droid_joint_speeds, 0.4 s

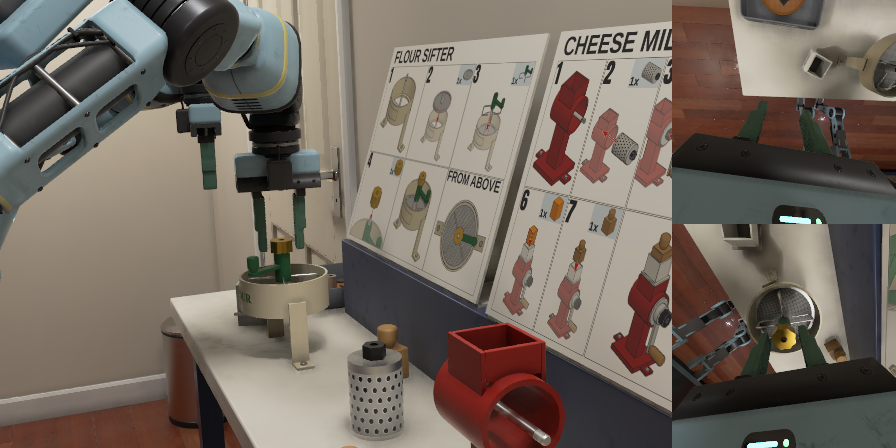R joints 156 -8 -123 73 -41 72 161, 500 71 157, 0 1 -100, 99 -17 0, 39. L joints 135 58 -80 108 -73 110 -138, 452 305 219, -1 0 -100, -20 -98 0, 46. Torso joints 383. Base. Camera 207 -1016 388, 32 93 -19, 94 -33 -5

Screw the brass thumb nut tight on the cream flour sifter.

[-0.22, 0.11, 0.33, 0.00, -0.40, 0.19, -1.73, 0.65, 0.00, 0.00, 0.00, 0.00, 0.00, 0.00, 0.00, 0.58, 0.000, 0.000, 0.000, 0.000]
